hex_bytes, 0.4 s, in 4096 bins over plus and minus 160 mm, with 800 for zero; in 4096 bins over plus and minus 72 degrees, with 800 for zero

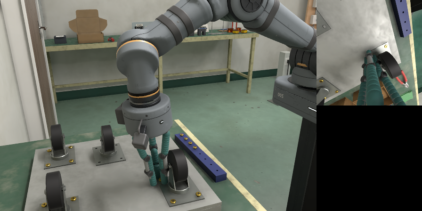R -8 389 547, 11 99 8, 82 -14 56, 15. Base. Camera 1215, -1 36 93, 100 2 0

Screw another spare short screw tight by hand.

82C80D8028037B2A36FFF800800800
